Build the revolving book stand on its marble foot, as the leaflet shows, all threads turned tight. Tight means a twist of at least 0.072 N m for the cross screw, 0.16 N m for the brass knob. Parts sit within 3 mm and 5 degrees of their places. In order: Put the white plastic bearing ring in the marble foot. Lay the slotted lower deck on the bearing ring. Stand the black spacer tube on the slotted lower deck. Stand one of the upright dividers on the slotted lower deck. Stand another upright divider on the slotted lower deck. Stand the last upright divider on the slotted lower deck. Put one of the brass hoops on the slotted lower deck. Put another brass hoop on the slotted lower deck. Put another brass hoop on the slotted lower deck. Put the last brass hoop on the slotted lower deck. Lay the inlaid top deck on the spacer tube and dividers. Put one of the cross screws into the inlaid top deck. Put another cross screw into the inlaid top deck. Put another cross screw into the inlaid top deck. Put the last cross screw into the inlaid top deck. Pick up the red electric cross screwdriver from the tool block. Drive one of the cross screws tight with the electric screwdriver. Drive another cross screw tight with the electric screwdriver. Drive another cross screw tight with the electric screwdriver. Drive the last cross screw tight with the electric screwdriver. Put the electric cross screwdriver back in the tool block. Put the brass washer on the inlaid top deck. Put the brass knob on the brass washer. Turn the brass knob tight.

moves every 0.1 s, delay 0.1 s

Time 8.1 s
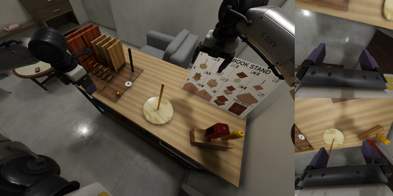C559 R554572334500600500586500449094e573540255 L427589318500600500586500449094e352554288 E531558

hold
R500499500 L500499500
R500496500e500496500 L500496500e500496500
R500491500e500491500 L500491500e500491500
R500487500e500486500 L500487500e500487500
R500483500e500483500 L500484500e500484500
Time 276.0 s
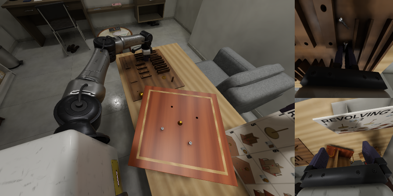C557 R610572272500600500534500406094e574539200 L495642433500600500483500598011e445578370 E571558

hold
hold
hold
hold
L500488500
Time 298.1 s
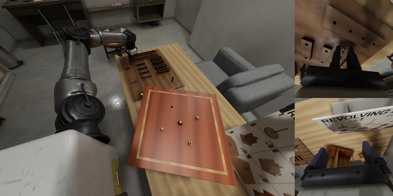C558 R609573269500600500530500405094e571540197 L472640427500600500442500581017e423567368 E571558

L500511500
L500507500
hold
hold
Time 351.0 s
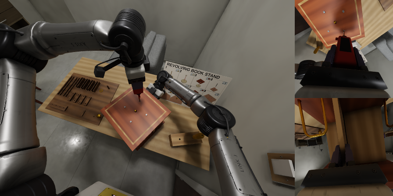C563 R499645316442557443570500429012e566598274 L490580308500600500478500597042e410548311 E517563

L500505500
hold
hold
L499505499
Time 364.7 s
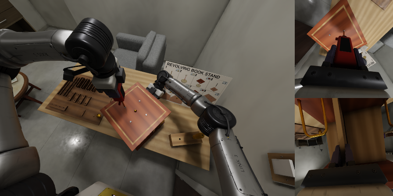C563 R499645316442558443570500429012e566598274 L472580299500600500498500600042e391548304 E517563

L500498500500487500500
L500497500500490500500
R500500500500500500516 L500495500500493500500
L500491500
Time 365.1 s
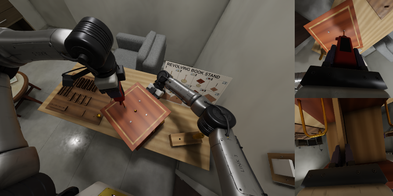C563 R499645316442557443570500429012e566598274 L472580299500600500481500598042e391547303 E517563

L500487500500499500500
L500485501
L500486501
L500491500
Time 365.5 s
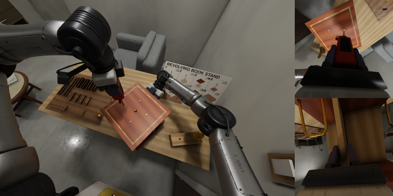C563 R499645316442557443570500429028e566598274 L472574299500600500479500598042e392545303 E517563

hold
L500499500
hold
hold
R509500509
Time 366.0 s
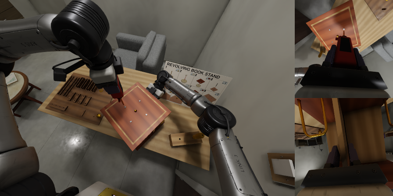C563 R499645316442557443570500429028e566598274 L472573299500600500479500598042e392544303 E517563

R518498519501500499500
R522486528506499497500
R522472532512497495500
R521458535518495492500
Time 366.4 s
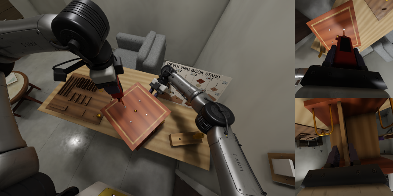C563 R508639327445565447571504430028e562591277 L472573299500600500479500598042e392544303 E517563

R519449535522495489500
R518443534523495488500
R518443532522495489500
R516441529522494489500
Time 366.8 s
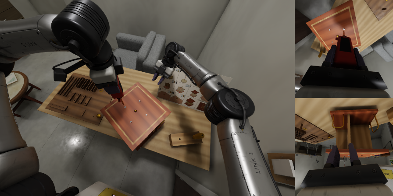C563 R516615342461587469578513439028e564571280 L472573299500600500479500598042e392544303 E517563

R515439527522494488540
R515436524521495488540
R514435520521496488540e501451494
R513434517520496488540
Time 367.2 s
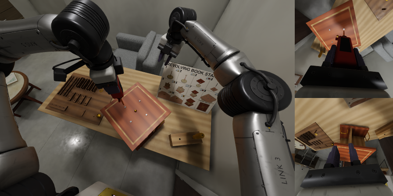C563 R522587352479598497585516450034e564550279 L472573299500600500479500598042e392544303 E517563

R511433514520496488540
R509433510519495488540
R509432507519496488540 L501497500
R508431504518497488533 L505486498
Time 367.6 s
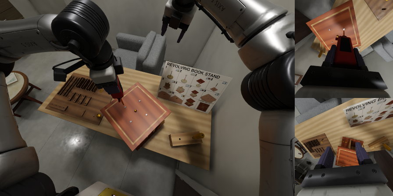C563 R527558357497597525591513461070e563532274 L472573299500600500479500598042e392544303 E517563

R507430500518497488500 L511475494e513482501
R505432497517497488500 L525470488e527474505
R505434496517497488500 L540471481e543472509
R504442496515497489500 L551483476500501500500e553475510
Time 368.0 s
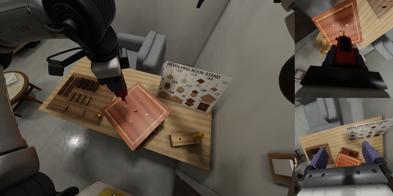C563 R529527356512586549594506467094e561516266 L482561294500600500479500598042e404534305 E517563

R503453496512498491500 L553498473e556482509
R501466496508499494500 L552512473500501500500e556489508
R501477497505499496500 L551521475500501499500
R501489499503500498500 L549529476500502499500
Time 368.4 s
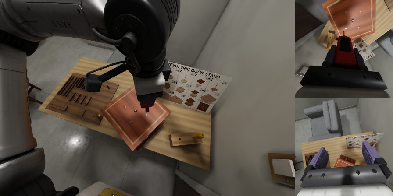C563 R530512354519578560595500470094e558509261 L505565282499600500480500598042e429529309 E517563

L547534477
R500500500 L544538480500501500500
L542541482500502500500
L540544484
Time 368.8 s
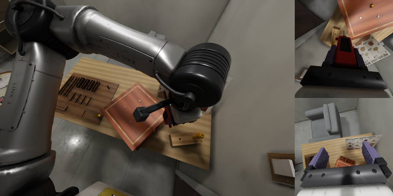C563 R530511354519577561595500470094e558509261 L525581273499600500483500599042e452535310 E517563

L538547486500502499500
L536549488
L534551490500502499500
L531551492500502500500
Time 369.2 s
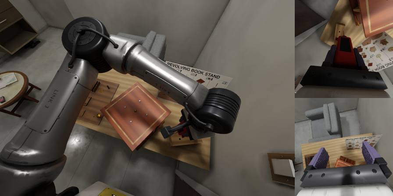C563 R530511354519577561595500470094e558509261 L541602267500600500485500599042e470546308 E517563

L528551493500502500500
L522546495500502499500e524526492
L516540497500503499500
L509530499
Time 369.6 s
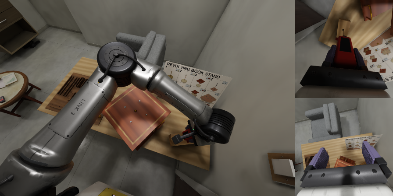C563 R530511354519577561595500470094e558509261 L551622265500600500489500599042e482558304 E517563

L504521500500502500500
L501510501
L500503501
hold
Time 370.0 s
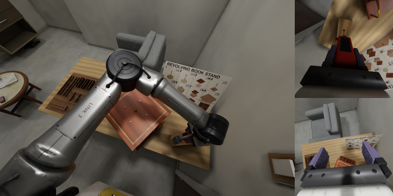C563 R530510354519577561595500470094e558509261 L552628265500600500491500600042e483562304 E517563

L500499500
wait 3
L500500500
L500503500
L500505500
L500505500
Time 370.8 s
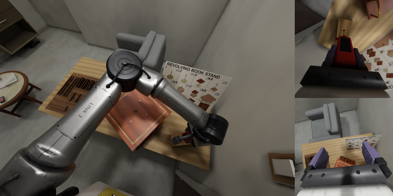C563 R530511354519577561595500470094e558509261 L552629265500600500491500600042e483563304 E517563

L500504500
L500505500
L500504500
L500502500
